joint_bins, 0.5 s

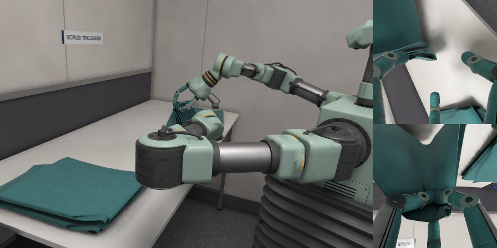R joints 103 11 -85 89 94 -82 16, 619 86 1035, 58 34 -74, -12 93 34, 0, tips 0 -7 142, 4 1 140, -12 5 144. L joints 89 60 -93 136 58 -62 108, 513 157 924, 69 -42 -59, -70 -16 -70, 89, tips 0 53 146, 45 -26 146, -46 -26 146. Torso joints 261. Base. Camera -71 840 1299, 62 -73 -31, -74 -67 8

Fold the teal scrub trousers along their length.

128 128 128 128 128 128 128 47 128 128 128 128 128 128 128 128 128 133 84 121 142 142 35 231 169 128 130 128 129 127 128 127 127 128 128 128 128 128
